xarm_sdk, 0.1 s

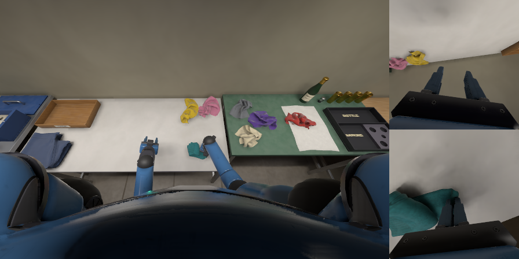R 421 -87 14, 0 0 -100, -35 -94 0, 9. L 449 273 208, 81 18 -56, 1 95 32, 50. Base. Head 0 60. Camera 96 0 950, 50 0 -87, 0 -100 0
right.set_servo_cartesian([421.5, -86.6, 14.3, -179.8, 0.0, -20.2])
right.set_gripper_position(77)
left.set_servo_cartesian([449.2, 273.4, 207.9, 150.5, 50.1, 156.2])
left.set_gripper_position(454)
base.move(0.0, 0.0, 0.0)
head.move(0.0, 60.0)

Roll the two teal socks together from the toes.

right.set_servo_cartesian([421.6, -84.2, 12.1, -179.9, 0.1, -20.3])
right.set_gripper_position(51)
left.set_servo_cartesian([449.4, 273.6, 208.0, 150.5, 50.0, 156.2])
base.move(0.0, -0.1, 0.0)
